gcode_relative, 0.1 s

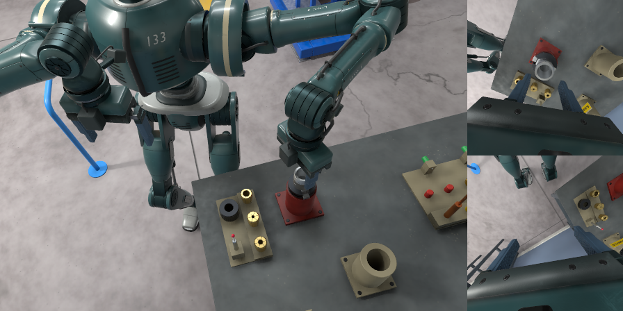R 350 33 300, 0 0 -100, 0 100 0, 110. L 333 389 185, 0 0 -100, 79 61 0, 55. Base. Camera 709 359 810, -54 -16 -83, -14 99 -9

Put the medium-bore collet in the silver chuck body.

T2 G91 G1 X10.7 Y-7.6 Z-2.1 A0.0 B0.1 C1.5 S55.4
